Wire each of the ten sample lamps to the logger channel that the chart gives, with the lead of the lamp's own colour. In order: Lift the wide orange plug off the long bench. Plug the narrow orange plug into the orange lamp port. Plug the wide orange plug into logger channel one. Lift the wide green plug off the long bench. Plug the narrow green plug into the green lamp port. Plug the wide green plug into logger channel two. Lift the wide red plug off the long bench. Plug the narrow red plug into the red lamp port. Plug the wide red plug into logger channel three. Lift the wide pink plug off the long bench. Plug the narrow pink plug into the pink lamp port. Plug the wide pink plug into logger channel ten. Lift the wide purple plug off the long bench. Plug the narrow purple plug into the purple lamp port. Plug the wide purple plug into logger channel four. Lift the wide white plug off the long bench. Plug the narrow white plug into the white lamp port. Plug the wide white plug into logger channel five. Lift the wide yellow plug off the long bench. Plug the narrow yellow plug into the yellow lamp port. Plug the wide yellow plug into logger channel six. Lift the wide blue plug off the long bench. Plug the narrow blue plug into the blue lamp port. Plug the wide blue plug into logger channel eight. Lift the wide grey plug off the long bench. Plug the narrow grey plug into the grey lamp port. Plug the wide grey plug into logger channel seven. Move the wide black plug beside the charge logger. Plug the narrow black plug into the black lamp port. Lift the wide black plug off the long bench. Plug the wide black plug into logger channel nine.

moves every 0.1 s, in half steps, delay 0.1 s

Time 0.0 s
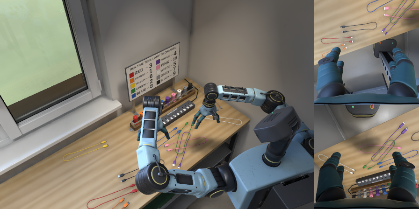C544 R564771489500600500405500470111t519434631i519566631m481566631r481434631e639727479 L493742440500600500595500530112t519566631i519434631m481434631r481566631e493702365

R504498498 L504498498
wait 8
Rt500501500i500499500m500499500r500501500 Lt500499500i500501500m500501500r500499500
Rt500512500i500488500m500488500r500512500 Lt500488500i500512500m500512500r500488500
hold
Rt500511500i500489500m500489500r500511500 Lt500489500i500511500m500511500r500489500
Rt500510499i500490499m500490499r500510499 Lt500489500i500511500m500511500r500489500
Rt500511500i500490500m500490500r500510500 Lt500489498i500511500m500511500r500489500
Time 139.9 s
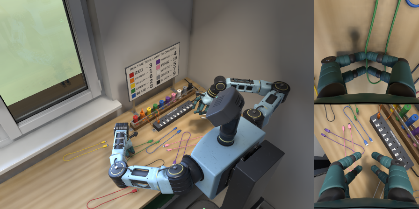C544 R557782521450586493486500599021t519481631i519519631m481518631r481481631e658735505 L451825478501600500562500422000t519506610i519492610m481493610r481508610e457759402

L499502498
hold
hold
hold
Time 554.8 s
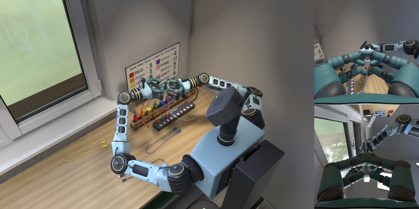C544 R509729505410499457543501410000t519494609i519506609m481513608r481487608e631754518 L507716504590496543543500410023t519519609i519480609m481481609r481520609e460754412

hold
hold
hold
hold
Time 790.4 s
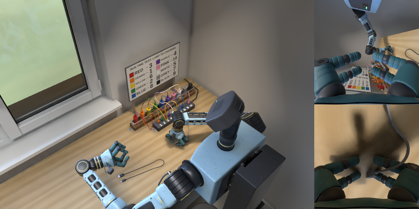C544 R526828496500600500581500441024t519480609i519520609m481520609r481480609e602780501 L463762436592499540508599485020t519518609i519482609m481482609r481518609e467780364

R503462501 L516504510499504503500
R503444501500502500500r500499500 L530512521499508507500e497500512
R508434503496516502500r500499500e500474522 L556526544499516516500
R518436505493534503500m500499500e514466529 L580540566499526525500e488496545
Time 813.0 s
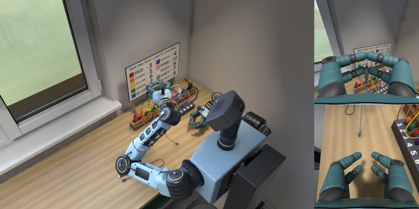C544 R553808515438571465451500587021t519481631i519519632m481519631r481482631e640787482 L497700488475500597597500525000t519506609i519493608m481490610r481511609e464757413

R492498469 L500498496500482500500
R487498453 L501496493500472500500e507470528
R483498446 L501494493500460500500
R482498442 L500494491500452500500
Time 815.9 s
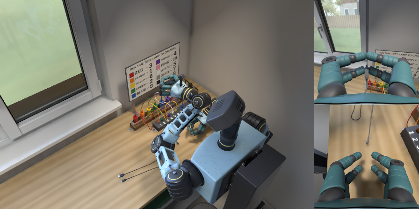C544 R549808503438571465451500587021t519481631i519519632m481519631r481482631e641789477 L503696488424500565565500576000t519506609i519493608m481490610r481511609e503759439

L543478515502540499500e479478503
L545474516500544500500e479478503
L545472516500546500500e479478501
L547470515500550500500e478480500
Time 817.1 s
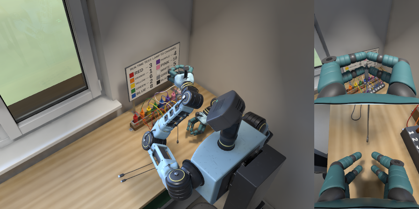C544 R549808503438571466451500587021t519481631i519519632m481519631r481482631e641789477 L523684496483500599599500517000t519506609i519493608m481490610r481511609e493749439

L510482502502526499500e473488489
L509484500502520499500e479496492
L506488499502516499500
L504490498500512500500
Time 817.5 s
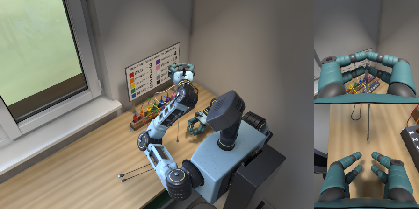C544 R549808503438571465451500587021t519481631i519519632m481519631r481482631e641789477 L525681497496500600600500504000t519506609i519493608m481490610r481511609e488747437

L503494496500508500500
hold
hold
L500498496
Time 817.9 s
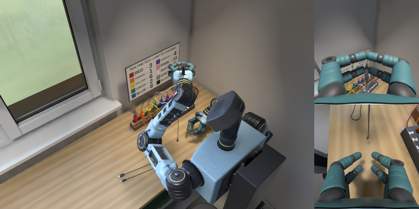C544 R549808503438571466451500587021t519481631i519519632m481519631r481482631e641790477 L526680497501500600600500499000t519506609i519493608m481490610r481511609e488746437

Li500501499
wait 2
L500498496500502500500i500502499
L500498496500506500500
L501498497500510500500
L501498497500516500500
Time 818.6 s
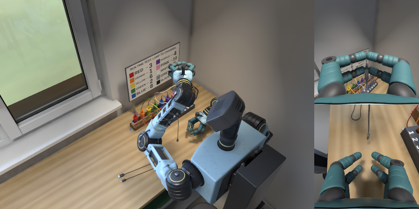C544 R549808503438571466451500587021t519481631i519519632m481519631r481482631e641790477 L526680497502500600600500498000t519506609i519493608m481490610r481511609e488747437

L501500497500522500500
L503500496500528500500
L504500498500534500500
L504498498500540500500
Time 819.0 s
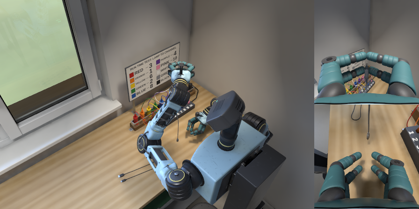C544 R549808503438571466451500587021t519481631i519519632m481519631r481482631e641790477 L527680497514500599599500486000t519506609i519493608m481490610r481511609e487749436

L505498497500546500500
L505500497502552499500
L507502497502558499500i500501499
L505506496502560499500
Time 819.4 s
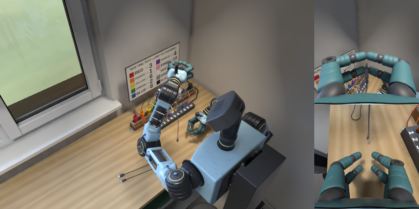C544 R549808503438571466451500587021t519481631i519519632m481519631r481482631e641790477 L528681497538501592592500462000t519506609i519493608m481490610r481511609e487752435

L502510495500560500500
L496512491500560500500
L489514485499556498500i500502499
L480516481501554497500
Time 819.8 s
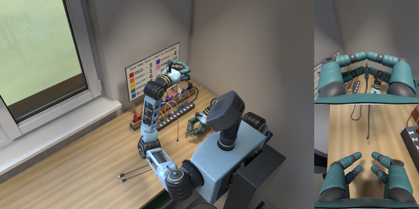C544 R549808503438571466451500587021t519481631i519519632m481519631r481482631e641790477 L529682497566501575575500434000t519506608i519493608m481490610r481511609e488755434

L471516476501546497500
L462518471502540499500
L452518465500534500500
R498498496 L444520460500528500500
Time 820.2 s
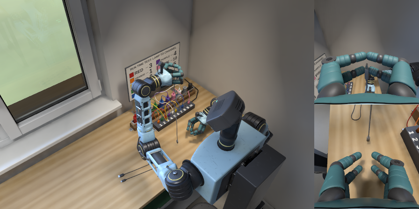C544 R549808503438571466451500587021t519481631i519519632m481519631r481482631e641790477 L525685493582500557557500418000t519506608i519493608m481490610r481511609e487756434

R493498494 L435524456500522500500
R485498492 L427526453500514500500
R474498488 L423528450
R461500483 L421528451
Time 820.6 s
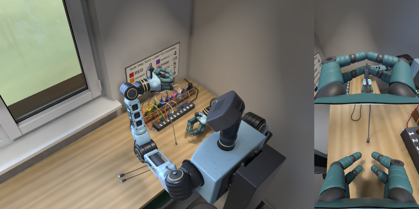C544 R548807502438571466451500587021t519481631i519519632m481519631r481482631e641790477 L515689487588499547547500412000t519506608i519493608m481490610r481511609e484757432

R452500478 L421526451501502502500
R445498477 L424524452
R445498477 L428520456
R448498478 L436518459
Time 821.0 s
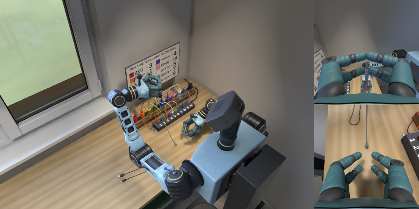C544 R540808499439571465451500587021t519481631i519519632m481519631r481482631e637791479 L502693480589499546546500411000t519506608i519493608m481490610r481511609e479760427

R457498480 L445516464e471504472
R469498486 L454516469e467504467
R482498491 L462514476e472504469
L471512481
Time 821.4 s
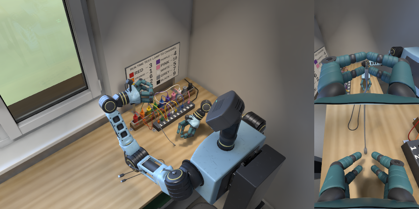C544 R534808497439571465451500587021t519481631i519519632m481519631r481482631e631793480 L494696475589500546546501411000t519506608i519493608m481490610r481511609e475761423

L481510487
L489510492
L495508494i500501499
L500506496
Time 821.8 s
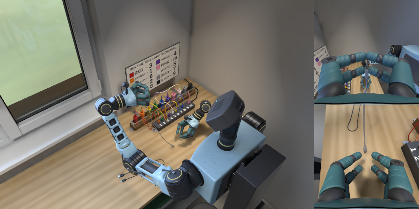C544 R533807497438571466451500587021t519481631i519519632m481519631r481482631e630793480 L490698473589500546546500411000t519506608i519493608m481490610r481511609e472762420

hold
Li500502499
hold
hold
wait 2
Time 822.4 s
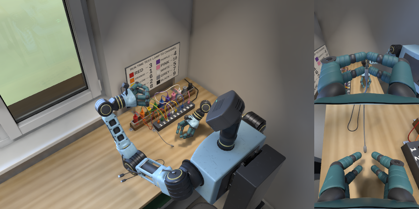C544 R533808497438571466451500587021t519481631i519519632m481519631r481482631e630793480 L490699473589500546546500411000t519506608i519493608m481490610r481511609e472763420

R502500499
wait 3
R493500494501498497500
R482500486502498495500e473506508
R461502474506494488500e450508517
R444504460508492483500
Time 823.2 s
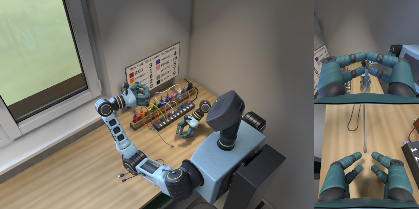C544 R532808496439572465450500587021t519481631i519519632m481519631r481482631e629793481 L490699473589500546546500411000t519506608i519493608m481490610r481511609e472763420

R431506453508490481500
R428510450509490478500
R437516455508492483500
R449524462506494488500 Li500501499
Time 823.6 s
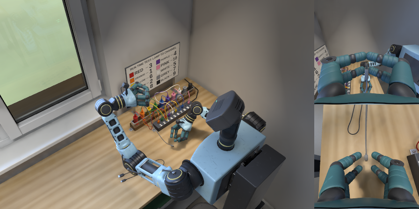C544 R522809490449578465446502584021t519481631i519519632m481519631r481482631e618794484 L490699473589500546546500411000t519506608i519493608m481490610r481511609e472763420

R464528471
R475528481
R485520487502500499500 Li500502499
R491514491
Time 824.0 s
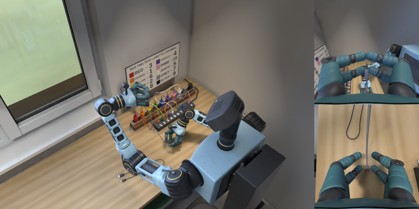C544 R515813485454582466444503583021t519481631i519519632m481519631r481482631e610794485 L490699473589500546546500411000t519506608i519493608m481490610r481511609e472763420

hold
hold
hold
R502500499
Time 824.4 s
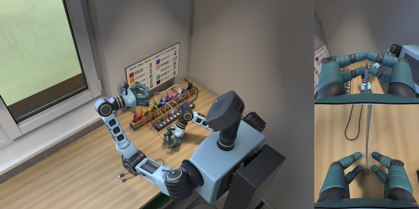C544 R514815484454582466444503583021t519481631i519519632m481519631r481482631e609795484 L490699473589500546546500411000t519506608i519493608m481490610r481511609e472763420

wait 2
R502500499501504506500
R501498497501508511500t500505500i500494500m500494500r500506500
R503498496501508511500
R503498496501506506500t500505500i500494500m500494500
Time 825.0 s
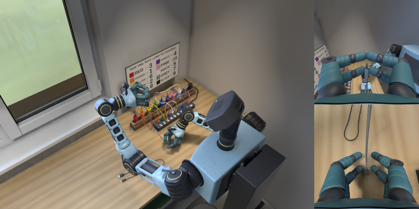C544 R514815484451581468446501584017t519484631i519517632m481517631r481484631e611795483 L490699473589500546546500411000t519506608i519493608m481490610r481511609e472763420

Rt500505500i500494500m500494500r500506500
R502500499t500505500i500494500m500494500r500506500
Rt500505500i500494500m500494500r500506500
Rt500505500i500494500m500494500r500506500
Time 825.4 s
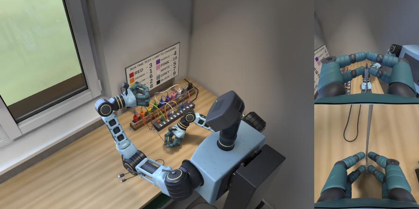C544 R514815484449580469448500585004t519490631i519510632m481510632r481490632e612796482 L490699473589500546546500411000t519506608i519493608m481490610r481511609e472763420

Rt500505500i500494499m500499499r500501499
Rt500505500i500494499 Li500501499
Rt500506500i500494500
Rt500507499i500494499
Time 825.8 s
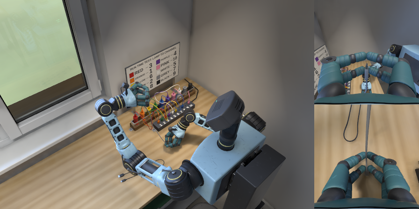C544 R514815484449580469448500585000t519493632i519506632m481510632r481490632e612796482 L490699473589500546546500411000t519506608i519493608m481490610r481511609e472763420

Rt500505498i500493497m500493498r500507498 Li500502499
Rt500509495i500486492m500486495r500513495
Rt500512493i500480489m500481492r500519492
Rt500513493i500479489m500481491r500519491
hold
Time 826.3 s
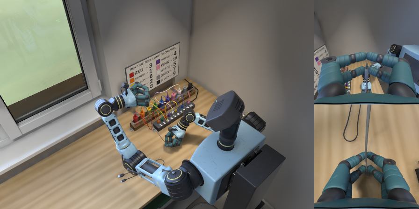C544 R514815484449580469448500585000t519495632i519506632m481508631r481492631e612796482 L490699473589500546546500411000t519506608i519493608m481490610r481511609e472763420

hold
hold
Rt500512494i500480489
Rt500507496i500487493m500487494r500512494
Rt500497499i500499497m500498498r500502498
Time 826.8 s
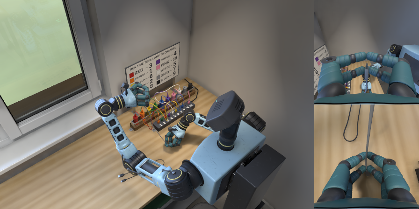C544 R514815484449580469448500585000t519495632i519506632m481508631r481492631e612796482 L490699473589500546546500411000t519506608i519493608m481490610r481511609e472763420

Rt500491500i500508499m500506500r500494500
Rt500491500m500507500r500493500
Ri500507500m500507500r500493500
Ri500504500m500504500r500496500
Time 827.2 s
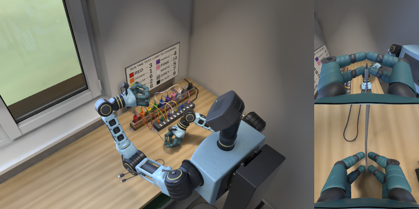C544 R514815484449580469448500585008t519487631i519512631m481513631r481487631e612796482 L490699473589500546546500411000t519506608i519493608m481490610r481511609e472763420

Rm500501500r500499500
hold
Rr500501500
Li500501499
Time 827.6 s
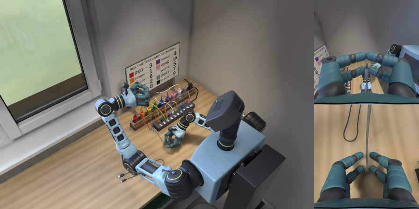C544 R514815484449580469448500585012t519485631i519514631m481515631r481485631e612796482 L490699473589500546546500411000t519506608i519493608m481490610r481511609e472763420

hold
hold
Li500502499
hold
R502498499496500506500
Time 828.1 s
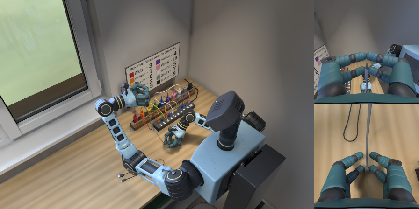C544 R514815484449580469448500585012t519485631i519514631m481515631r481485631e612796482 L490699473589500546546500411000t519506608i519493608m481490610r481511609e472763420

R504494500491498518500
R508492503484498527500
R509490505479496534500
R509490505481498531500
